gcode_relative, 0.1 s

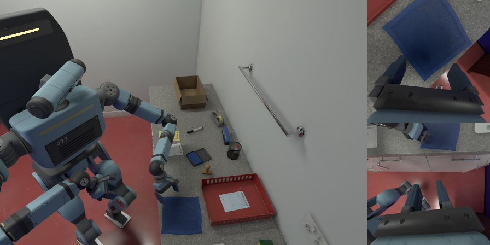R 454 -64 242, 35 50 -79, 82 -57 0, 34. L 609 155 80, 56 -7 -83, -13 -99 0, 94. Camera 1023 -359 1179, -42 62 -66, 81 59 4

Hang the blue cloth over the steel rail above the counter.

T2 G91 G1 X0.1 Y-0.1 Z-11.5 A0.0 B0.0 C0.0 S53.8
